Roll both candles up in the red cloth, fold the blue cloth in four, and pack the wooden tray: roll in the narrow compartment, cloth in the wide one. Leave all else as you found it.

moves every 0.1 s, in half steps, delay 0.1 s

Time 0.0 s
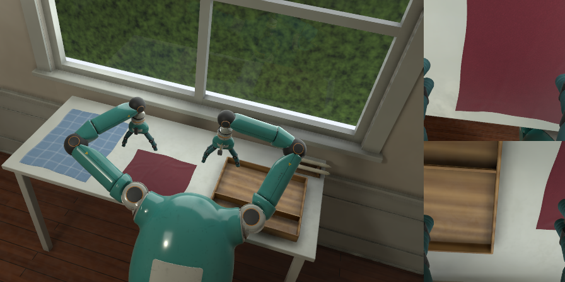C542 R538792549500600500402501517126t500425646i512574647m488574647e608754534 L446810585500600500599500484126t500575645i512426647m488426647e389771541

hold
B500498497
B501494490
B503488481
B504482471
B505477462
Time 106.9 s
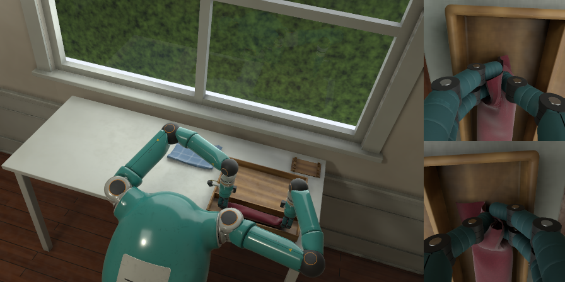C542 R611834502500600500471500404000t500491646i512503647m488505648e613786428 L545834522500600499529501596000t500510646i512500647m488495647e483771566

R505518515 L504516517
R504514511 L503516513
R501510506 L503512507
R500508502 L501508502
hold
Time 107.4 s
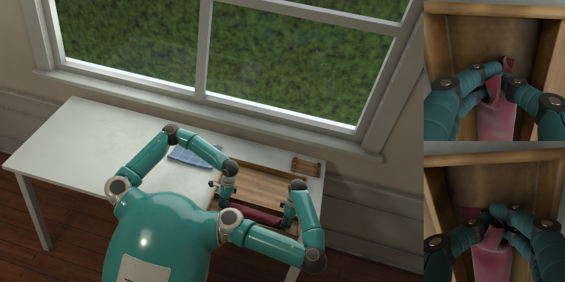C542 R612838504500600500471500404000t500491646i512503647m488505648e614786430 L546838525500600499529501596000t500510646i512500647m488495647e483774567

L499500498
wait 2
L500500500m500509496
Rt500506497i500498498m500496497 Lt500495497i500500498m500503497
Rt500494499i500510500m500508499 Lt500506499i500487500m500491499
Rt500486499i500518500m500516499 Lt500514499i500479500m500484499
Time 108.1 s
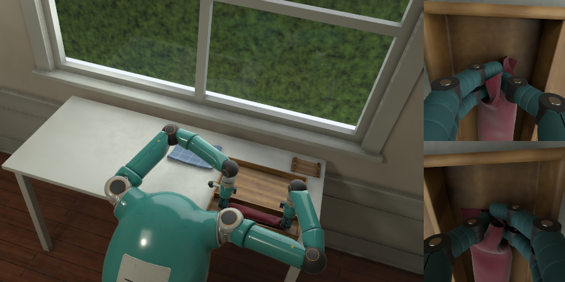C542 R612838504500600500471500404000t500491646i512504647m488506647e614786430 L545838524500600499529501596000t500510645i512499646m488494647e483774567

Rt500484500i500519500m500517500 Lt500515500i500479500m500483500
Rt500490500i500512500m500512500 Li500487500m500489500
Rm500505500 Lt500503500
hold
hold
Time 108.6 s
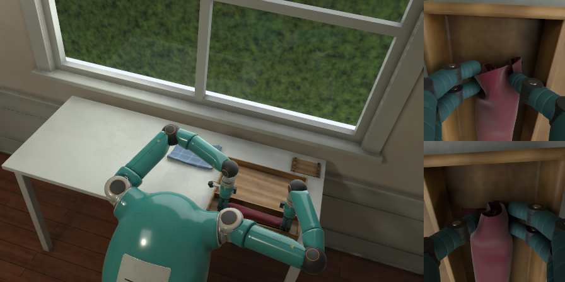C542 R612838504500600500471500404029t500476645i512523647m488523647e614786430 L545838524500600499529501596030t500524645i512477646m488477646e483774567

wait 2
R500498500 L500498500
hold
R500496500 L500496500
R500494500 L500494500
R500488500 L500488500
R500480500 L500480500
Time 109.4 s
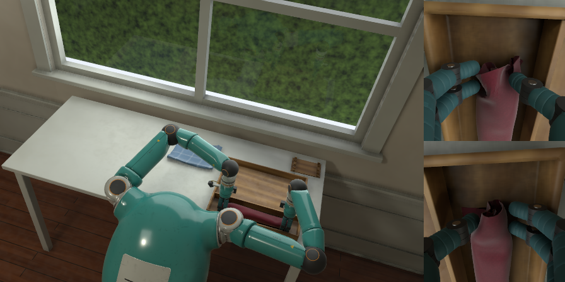C542 R612837504500600500471500404030t500476645i512523647m488523647e614786430 L545837524500600499529501596030t500524645i512477646m488477646e483773567

R500466500 L500466500
R500456500 L500456502
R495446503 L497446505
R487444511e516498528 L491442510
R473452529 L478452524
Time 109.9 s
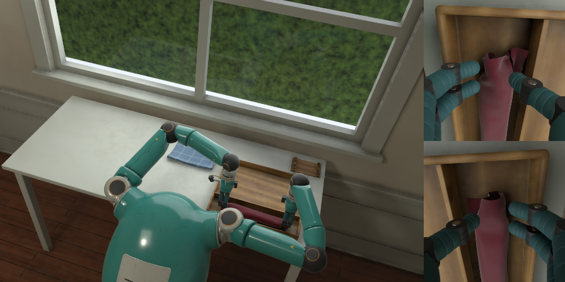C542 R611826505500600500471500404030t500476645i512523647m488523647e616786434 L545826525501600499529501596030t500524645i512477646m488477646e480767566

R457464545 L468464540
R439480562 L454480555
R428492572 L446492566
R423498577 L443498571502500500500
R420498578 L442500573
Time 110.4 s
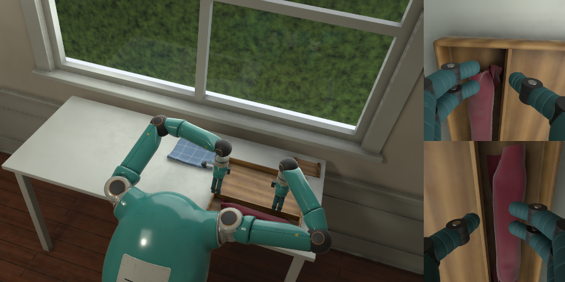C542 R597819520501600500471500404030t500476645i512523647m488523647e623780456 L534819538501600499529500596030t500524645i512477646m488477646e465766574

R420498580 L442498573
R420498578 L443498571
R420498578e487482620 L443498571
R420500578e477482616 L443500571
R422498579e468484614 L441500570
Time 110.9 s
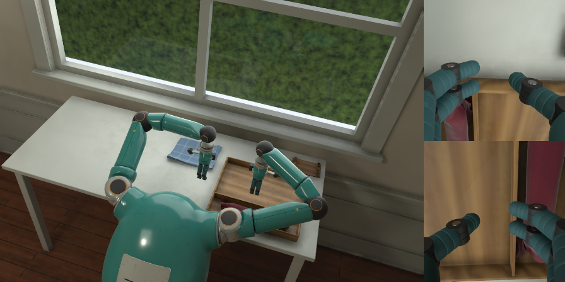C542 R577819539501600499471500404030t500476645i512523647m488523647e623776483 L520819556501600500529500596030t500524645i512477646m488477646e449769580

R422498579e461488608 L441498570
R420498578e451488604 L442498573500498502500
R420498578e445490598 L442500573
R422498579e438492592 L443500571
R422500579e433494585 L443498569502500500500
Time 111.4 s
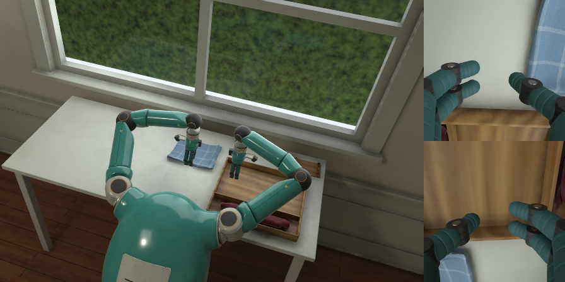C542 R554818563501600499471500404030t500476645i512523647m488523647e608772517 L503818577500600499528500596030t500524645i512477646m488477646e428774583

R420498578501500502500e426496581 L441498570
R422498579e424498573 L443498571
R428498572e424498563 L446498566
R439498562e432496548 L454500557
R454500547 L466500541
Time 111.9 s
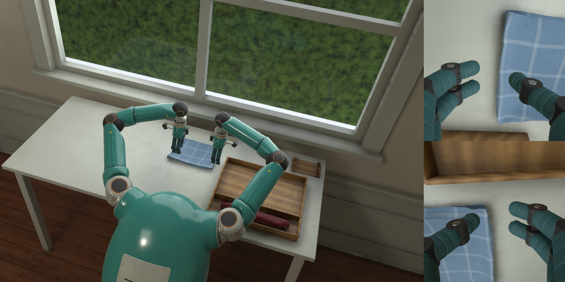C542 R534818583500600499471499404030t500476645i512523647m488523647e588771536 L489818596500600500528500596030t500524645i512477646m488477646e416776582

R470500530 L478498526
R487500513 L491498512
hold
R500500500
hold
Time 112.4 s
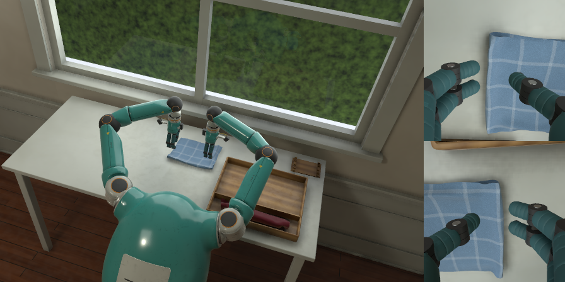C542 R529818589500600500471500404030t500476645i512523647m488523647e583771539 L485818601500600500528499596030t500524645i512477646m488477646e414777581

R500502500 L500502500
R500514500 L500514500
R500530500 L500532500
R502554500 L498556501498498501500
R501572502498498500500 L498574501
R500578502e506534508 L500578502e495524505
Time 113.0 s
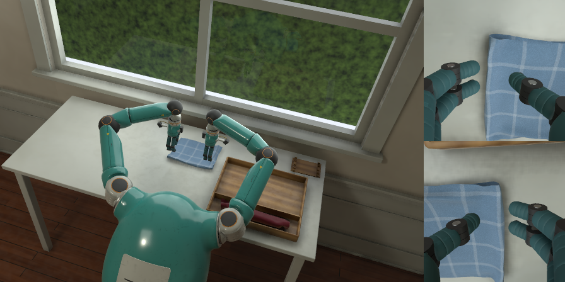C542 R528824589500600500471500404030t500476645i512523647m488523647e584775540 L485824601500600500528500596030t500524645i512477646m488477646e413779582

R498570500e507528506 L500570502e495522503
R500550500e508522502 L498550501500500500500
R500534500 L498534500
R500520500 L500520500
R500512500 L500512500
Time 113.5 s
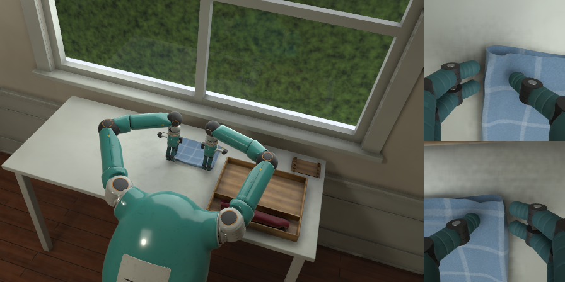C542 R528841589500600499472499404030t500476645i512523647m488523647e586782541 L484841601499600499528501596030t500524645i512477646m488477646e412786583

R500504500
Lt500501501
hold
hold
R500502500t500500501
Lt500501501
hold
R500504500 L500504500
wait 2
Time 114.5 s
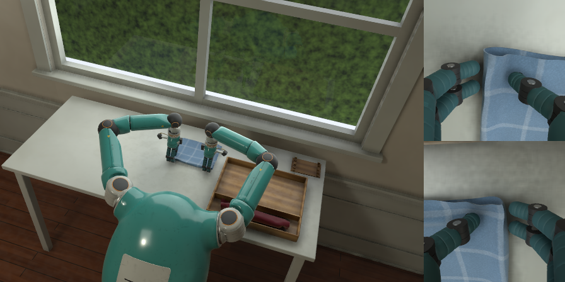C542 R528841589500600500472500404030t500476646i512523647m488523647e586783541 L484841601500600500528500596029t500523646i512477646m488477646e412786583

Rt500506500i500495500m500495500 Lt500495500i500504500m500504500
hold
Rt500506500i500495500m500495500 Lt500495500i500504500m500504500
Rt500506500i500495500m500495500 L500504498498500501500t500495500i500504500m500504500
Rt500506500i500495500m500495500 L500502498t500495500i500504500m500504500
Rt500506500i500495500m500495500 Lt500495500i500504500m500504500
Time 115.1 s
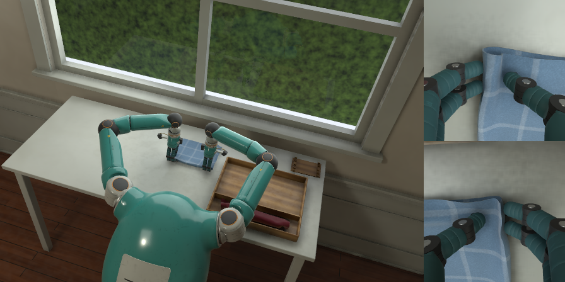C542 R528841589500600500472500404017t500482646i512517647m488517647e586783541 L484841601500600500528501596019t500518646i512482646m488482646e412786583

R500504500t500506500i500495500m500494500 L498504500t500495500i500504500m500504500
Rt500507499i500494500m500494500 Lt500495500i500504500m500504500
R500504500t500507499i500494500m500494500 L500504500t500494500i500504500m500505500
Rt500501499i500493499m500493499 L500504500t500494499i500504500m500505500
Ri500493499m500493499 Lt500499499i500504500m500505500
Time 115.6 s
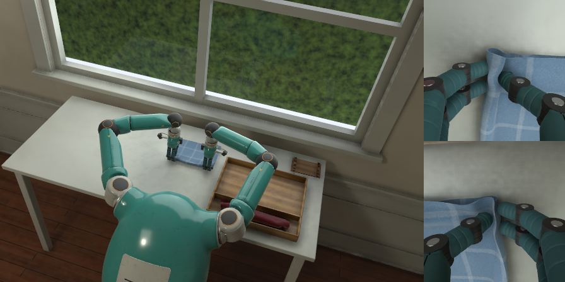C542 R528841589500600499472499404004t500490646i512511647m488511647e586783541 L484841601499600499528501596008t500512646i512487646m488486647e412786583

Ri500494499m500493499 Li500505500m500506499
Ri500494500m500494500 Li500505500m500507499
Ri500494500m500494500 L500502500i500505500m500507499
Ri500494499m500493499 Li500505500m500506499
Rt500507498i500495498m500495498 L500504500i500505500m500506500
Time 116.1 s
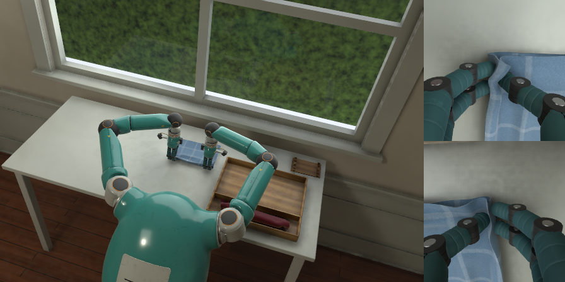C542 R528841589500600499472499404002t500486646i512505648m488505648e586783541 L484841601499600499528501596003t500512645i512493647m488492647e412786583

Rt500512496i500492496m500492496 Li500506500m500506500
Rt500516494i500490495m500490495 Lt500501500m500506499
Lt500497499i500503498m500504498
Lt500492497i500506496m500507496
Rm500489495 Lt500488495i500509495m500509495
Lt500487495i500510495m500510495
R502504500
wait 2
R502496500 L500494502
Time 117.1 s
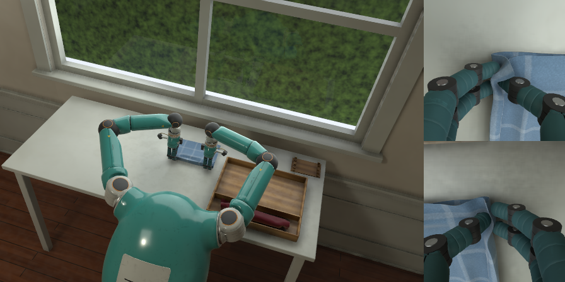C542 R528841589500600499472499404000t500488646i512504648m488504647e586783541 L484842601499600499528501596000t500511645i512497646m488495647e412786583

R501484502 L500482502
R501462506 L503462505502500499500
R502442511502498499500i500490495 L504442509
R504426519506498499500i500490495 L506424520504500499500
R508414528507500497500 L510412529507500497500
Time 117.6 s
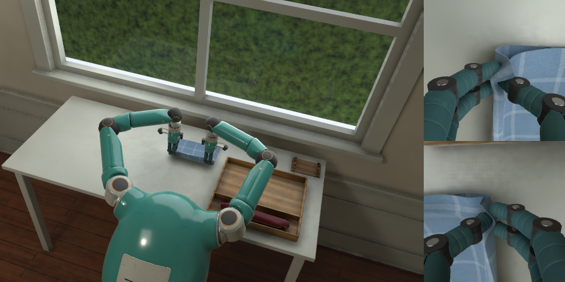C542 R529832591500600501473501404000t500490646i512503647m488503647e585780541 L485832603500600500528500596000t500511645i512497647m488495647e413783583

R510406535507500497500e472452498 L513404534509500498500
R512400538509500498500 L512400536509500498500
R516398537511500496500 L515398534509500498500
R521400532511500496500 L520400529511500498500e540444487
R528402523511500496500 L528404523511500496500e541436481
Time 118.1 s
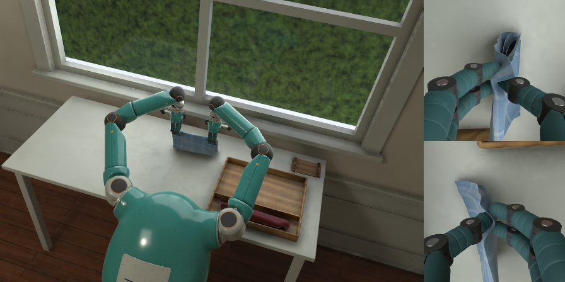C542 R533803601502600509473510404000t500490646i512503647m488503647e576766540 L490803613502600509528491596000t500511645i512497647m488495647e423770581

R536408512511500496500 L536408512512500494500e545444482
R549426499509500496500 L551426500512500494500
R567450487507502497500 L565450486511500496500
R582474472504502499500e563488459 L582474472510500494500
R593488460504500499500 L593488460508502494500
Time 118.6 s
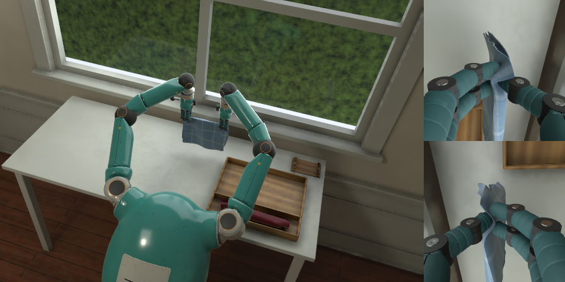C542 R546786601505599516472517405000t500490646i512503647m488503647e578760535 L502786613506598518527481594000t500511645i512497646m488495647e434760577

R599496453 L597498455506502493500
R599500453 L599500455506502491500
R599502453500502500500e569510440 L599500455506502491500
R599502453500502498500 L599500455506502491500
R599498453 L599500453506502493500
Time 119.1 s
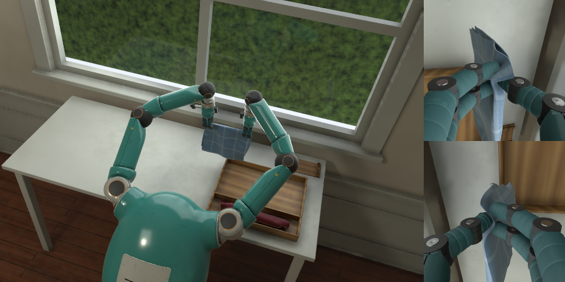C542 R572786588505598518472519406000t500490646i512503647m488503647e599761521 L529786601513596523527474593000t500511645i512497646m488495647e451758574

R599500453500500500500 L599500453506502493500
R599500453 L599500453506502491500
R599500453500502498500e541514438 L597500455506502491500
R590500457500502498500e532508442 L589500459506500493500
R578500463 L578502465504500493500
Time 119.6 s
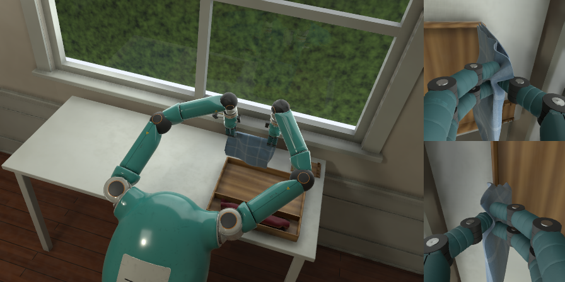C542 R599786575506598519472520406000t500490646i512503647m488503647e613766504 L555786588520594528527468591000t500511645i512497646m488495647e471757566

R560500473 L558500472503502495500
R539500482500500498500 L537498484503502497500
R516500491 L516500493
R504500499 L504500499
hold
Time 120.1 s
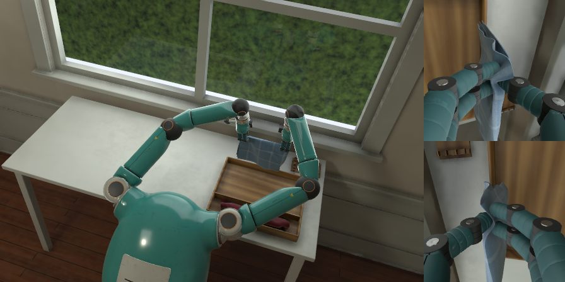C542 R610786570506598519472520406000t500490646i512503647m488503647e617768496 L567786583523593529526465590000t500511645i512497646m488495647e483758557

hold
hold
hold
hold
hold
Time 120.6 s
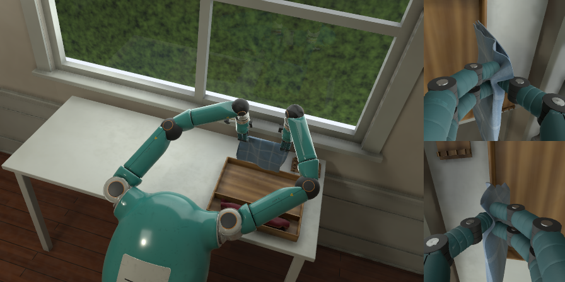C542 R610786570506598519472520406000t500490646i512503647m488503647e617768496 L567786583523593529526465590000t500511645i512497646m488495647e483758557

hold
hold
hold
hold
R499504496501500502500 L499504496500500502500
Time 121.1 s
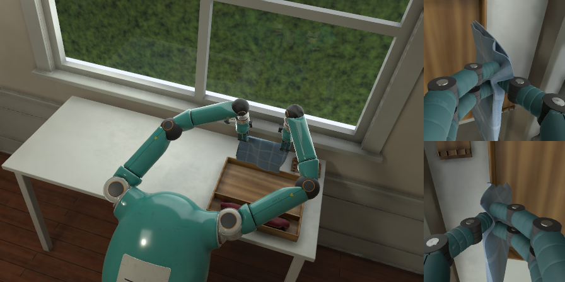C542 R610786570507598519472520406000t500490646i512503647m488503647e617768496 L567786583523593529526465590000t500511645i512497646m488495647e483758557

R496510491 L498510489497500503500
R497522487 L499522485494498507500
R495538485 L497536485493498511500
R494554480 L498554483493498513500
R493564478 L497564477493498513500
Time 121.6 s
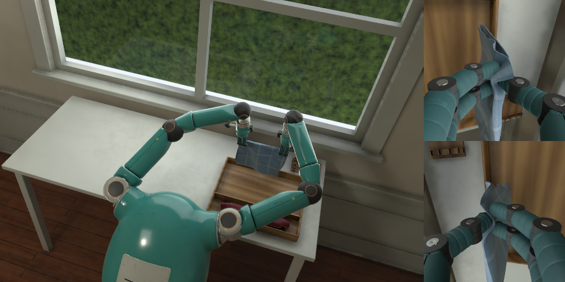C542 R609792567506598520472521406000t500490646i512503647m488503647e619770492 L566792580517595526527470591000t500511645i512497646m488495647e485759557

R491568469 L493568468493498513500
R489568460 L491568461493498513500
R486566456 L488566456494498509500
R484566453 L488564454497500505500
R485564451 L486564454
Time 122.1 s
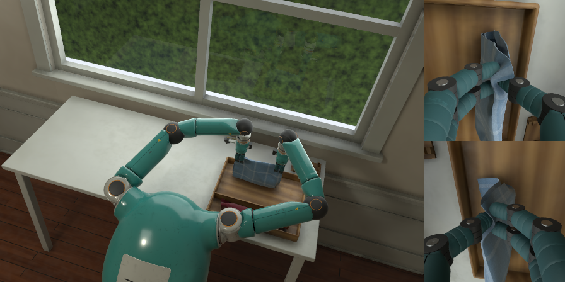C542 R606810557506598520472521406000t500490646i512503647m488503647e624776480 L563810570507598521528478593000t500511645i512497647m488495647e485766561

R486564452 L486564454
R486564454 L486564454
R486564456 L488564454498500501500
R487558458498500501500 L489558458496500501500
R490550463495500503500 L490550463494500501500
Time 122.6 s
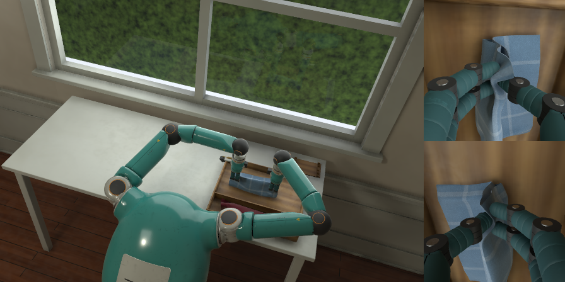C542 R602827544506598520472521406000t500490646i512503647m488503647e624780465 L559827557506598520529479593000t500511645i512497647m488495647e483772566

R491542469493500503500 L493542470493500503500
R493534476493500503500 L493534476493500503500
R496522483493500503500 L495522485493500503500
R496514491 L498514491494500501500
R499506496498500501500 L499506496
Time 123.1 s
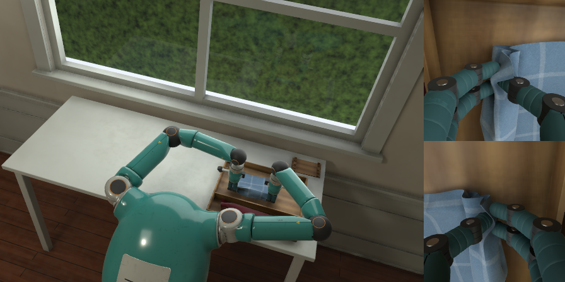C542 R599837537504599514471515405000t500490646i512503647m488503647e624780459 L557837550505599514529485595000t500511645i512497647m488495647e484777568

R500502498
hold
hold
R499498498496500501500 L499498498498500501500
R499496496492500500500 L497496493493500503500
R497494493487500503500 L497494487487498505500
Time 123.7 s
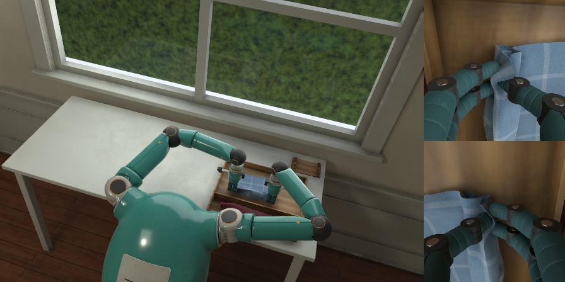C542 R599837537503599513471513405000t500490646i512503647m488503647e624780460 L557837550504599513529486595000t500511645i512497647m488495647e484777568

R496492489483500504500 L495492485482498506500
R497492487481500504500 L496490483480500506500
R495492487481500504500 L496490483480500506500
R496494489485500505500 L497492487487500505500
R497496493489500504500 L498494491491500504500
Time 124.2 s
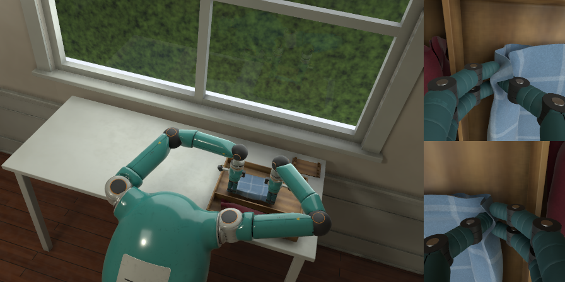C542 R598835533499600496471496404000t500490646i512503647m488503647e625780466 L556834545499600496528504596000t500511645i512497647m488495647e484780568

hold
hold
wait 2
Rt500509495i500493496m500494496 Lt500492497i500506497m500507497
Rt500496498i500508499m500508499 L500498500t500504499i500491500m500493499
R500498500t500482500i500524500m500524500 Lt500518500i500476500m500477500
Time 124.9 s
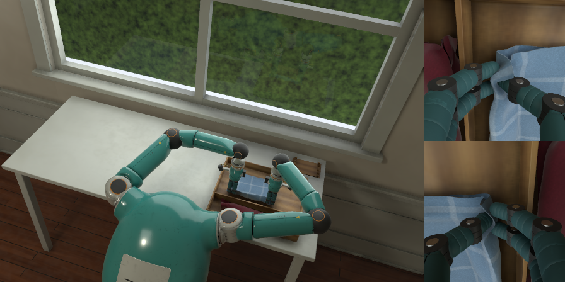C542 R598834533498600493471493405000t500489645i512504647m488503647e625780467 L555834544498600493528507596000t500511645i512497647m488495647e485780568

Rt500477501i500528501m500525501 Lt500523501i500475500m500474500
Ri500522500m500522500 Li500478500m500479500
Lm500489500
Ri500508500m500507500 Lm500493500
Ri500507501m500506501 Li500495501m500494501
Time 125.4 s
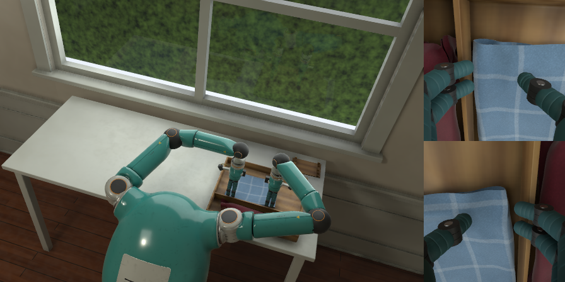C542 R598834533498600493471493405045t500467646i512529646m488529646e625780467 L556833544498600493528507596047t500534646i512470646m488470646e485780568

Rm500506501
Ri500507501 Li500496501m500495501
Rm500506500 Li500496500m500495500
R500500498 L499500498i500496500
R500498498i500506500m500505500 L499498498
R499496498i500505500 L500496500
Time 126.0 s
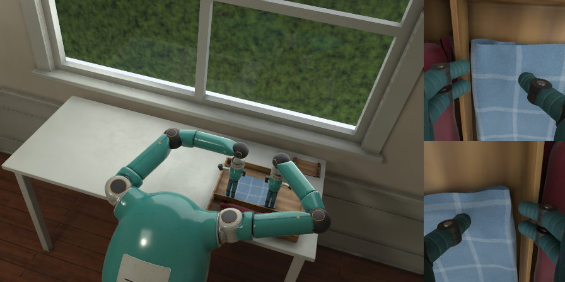C542 R598834533498600493471493405050t500466646i512534647m488534646e625780467 L555833544498600493528507596051t500534646i512466647m488466646e485780568

R499492496 L500492498
R499488496 L499486498i500501500m500500501
R499478496i500501501m500500501 L499476496m500502500
R497466495502500499500i500497500m500497500 L499466496i500502500m500503500
R497452493504500499500i500496500 L499452494502500499500
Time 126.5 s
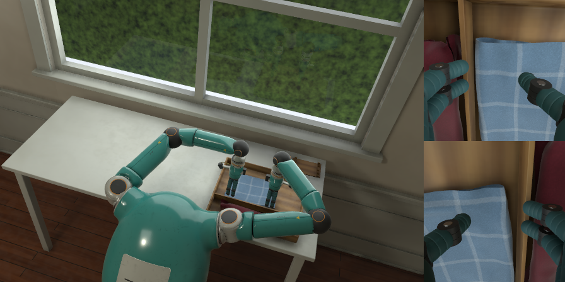C542 R598830532498600493471493405053t500466646i512537647m488536647e625780467 L555829543498600493528507596052t500534646i512466647m488465647e484778567

R498436491504500499500 L497436493507500497500
R500420492509500498500i500498500 L497420495509500498500
R500408492511500496500 L499410498511500496500
R500408492511500496500 L499408498511500496500
R497414493511500496500 L497412497511500496500
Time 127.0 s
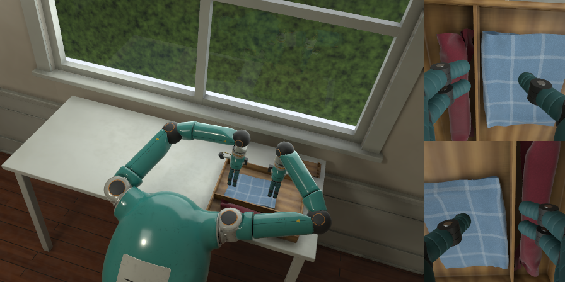C542 R598809530501600501471501404050t500466646i512534647m488534646e624778465 L555809543500600501528499596051t500534646i512467647m488467647e484767563

R499430496509500498500 L499432498509502498500
R499450496504500499500 L498454500
R500474498502500499500e495492503 L500474500502500499500
R500490500e498494500
Re499496498 L500498500
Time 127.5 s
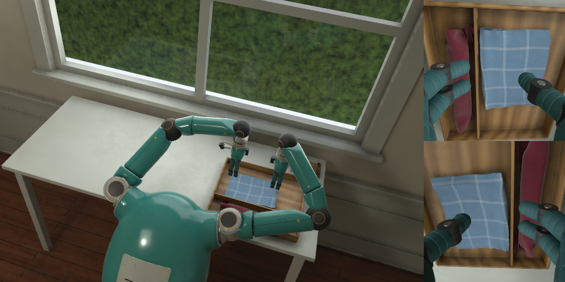C542 R597795529502600507471508405050t500466646i512533647m488534646e624776467 L555795542502600506529493595051t500534646i512467647m488467647e484758557

hold
hold
hold
hold
hold
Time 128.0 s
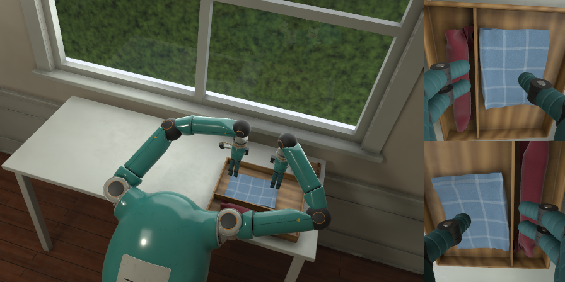C542 R597795529502600507471507405050t500466646i512533647m488534646e624775467 L555795542502600506529493596051t500534646i512467647m488467647e483758557

hold
hold
hold
hold
hold
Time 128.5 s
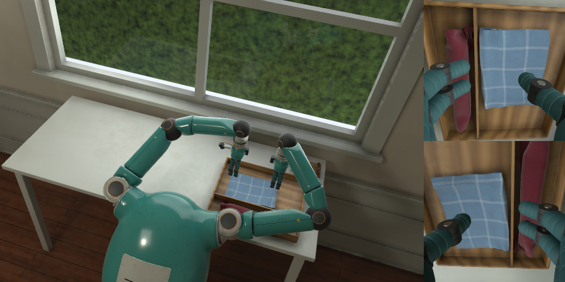C542 R597795529502600507471507405050t500466646i512533647m488534646e624775467 L555795542502600506529493596051t500534646i512467647m488467647e483758557

done
